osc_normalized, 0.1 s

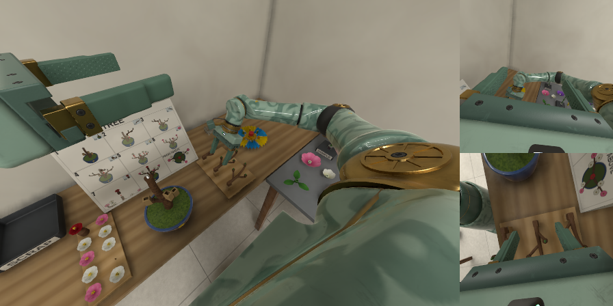R 480 -278 119, 0 47 -88, 100 0 0, 72. L 360 -82 522, 20 -98 -7, -98 -20 2, 110. Base. Head -40 48. Camera 141 -51 594, 51 -43 -75, -64 -77 0

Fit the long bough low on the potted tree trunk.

[-0.004, 0.009, -0.035, 0.000, 0.000, 0.000, 0.31, 0.000, 0.000, 0.000, 0.000, 0.000, 0.000, -1.00, 0.000, 0.000, 0.000, 0.000, 0.000]
